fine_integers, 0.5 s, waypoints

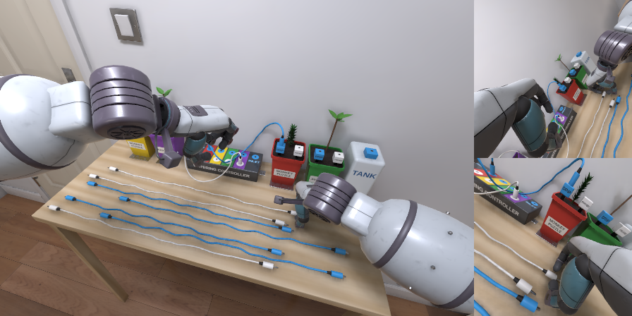R 783 -122 1, -1 0 -100, 100 1 -1, 10, tips 24 37 133, 26 80 135, 9 54 93. L 725 124 241, 30 2 -95, -81 54 -25, 12, tips 24 -35 133, 26 -82 135, 8 -54 93. Base. Camera 334 -27 578, 74 18 -65, 25 -97 2
78272,-12152,95,-22023,-22353,67,1021,2407,3662,13335,2592,8003,13528,864,5444,9311,72488,12442,24057,-13804,25000,-1894,1240,2417,-3506,13312,2609,-8150,13548,845,-5422,9296,0,0,0

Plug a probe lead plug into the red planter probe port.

78288,-12136,92,-22039,-22336,54,407,2407,4062,13335,2706,7386,13532,859,5451,9331,72570,10426,23860,-14542,25640,-2672,1227,2432,-3555,13231,2617,-8167,13526,843,-5427,9235,-1,5,-3
